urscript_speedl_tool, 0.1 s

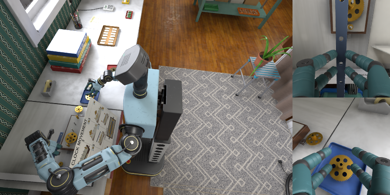R -370 1086 706, -73 64 -24, -32 0 95, 36, tips 18 -25 132, 19 27 131, -19 26 132, -19 -26 131. L -466 1020 241, 0 100 1, 100 0 -8, 12, tips 18 14 131, 19 -14 130, -19 -14 131, -19 14 130. Base. Camera 1166, 6 85 53, 100 -7 0

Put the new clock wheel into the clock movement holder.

speedl(in_tool([-0.036, -0.001, 0.076, 0.02, -0.02, 0.00]), a=5) # right
rq_move(193) # right
set_thumb([0.000, 0.030, 0.000]) # right
set_index([0.000, -0.029, 0.001]) # right
set_middle([0.000, -0.027, 0.000]) # right
set_ring([0.000, 0.030, 0.000]) # right
speedl(in_tool([0.000, 0.000, 0.000, 0.00, 0.00, 0.00]), a=5) # left
rq_move(254) # left
set_thumb([0.000, 0.000, 0.000]) # left
set_index([0.000, 0.000, 0.000]) # left
set_middle([0.000, 0.000, 0.000]) # left
set_ring([0.000, 0.000, 0.000]) # left
set_base([0.000, 0.000, 0.00])
